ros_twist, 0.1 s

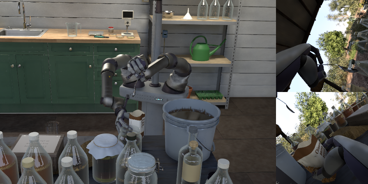R 755 122 92, 29 91 -29, 96 -28 7, 78, tips 17 1 137, 27 97 139, 6 93 138, -16 96 134. L 876 184 407, 70 62 -35, -63 32 -70, 0, tips 18 -41 112, 24 -58 113, 6 -36 102, -11 -28 77. Camera 2185 616 856, -89 -30 -35, -33 94 3

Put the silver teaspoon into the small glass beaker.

right_twist: {linear: {x: -0.008, y: 0.009, z: -0.069}, angular: {x: 0.04, y: 0.05, z: 0.00}}
right_gripper: {position: 0.062}
right_thumb: {thumb_x: 0.000, thumb_y: 0.000, thumb_z: 0.000}
right_index: {index_x: 0.000, index_y: 0.000, index_z: 0.000}
right_middle: {middle_x: 0.000, middle_y: 0.000, middle_z: 0.000}
right_ring: {ring_x: 0.000, ring_y: 0.000, ring_z: 0.000}
left_twist: {linear: {x: 0.000, y: 0.000, z: 0.000}, angular: {x: 0.00, y: 0.00, z: 0.00}}
left_gripper: {position: 0.000}
left_thumb: {thumb_x: 0.000, thumb_y: 0.000, thumb_z: 0.000}
left_index: {index_x: 0.000, index_y: 0.000, index_z: 0.000}
left_middle: {middle_x: 0.000, middle_y: 0.000, middle_z: 0.000}
left_ring: {ring_x: 0.000, ring_y: 0.000, ring_z: 0.000}
